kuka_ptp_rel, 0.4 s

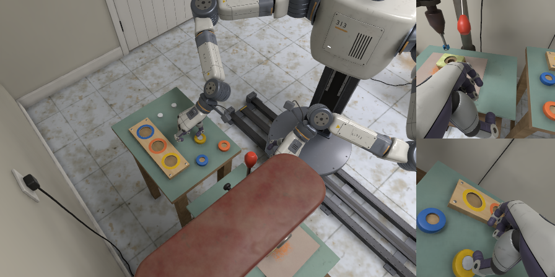R joints 82 56 -101 101 35 -67 90, 619 -332 760, 11 -6 -99, 89 -44 13, 33, tips 18 13 115, 15 78 112, 7 44 74, -10 41 66, -22 39 60. L joints 57 24 -71 110 22 -75 106, 558 -50 811, 15 -55 -82, -97 -26 0, 33, tips 15 -14 109, 16 -80 109, 6 -44 74, -10 -40 66, -22 -40 59. Torso joints 566. Base. Camera 1076 111 1734, -43 -33 -84, -58 81 -3

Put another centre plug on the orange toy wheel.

R: PTP_REL {A1 -0.99, A2 10.16, A3 1.36, A4 4.07, A5 2.01, A6 0.44, A7 -1.30}
R: GRIP(19.0)
R: SET_thumb({thumb_x -0.1, thumb_y 4.3, thumb_z -1.8})
R: SET_index({index_x 1.1, index_y -6.6, index_z -0.4})
L: PTP_REL {A1 -0.04, A2 -0.02, A3 -0.03, A4 -0.18, A5 0.00, A6 0.16, A7 -0.04}
L: GRIP(33.3)
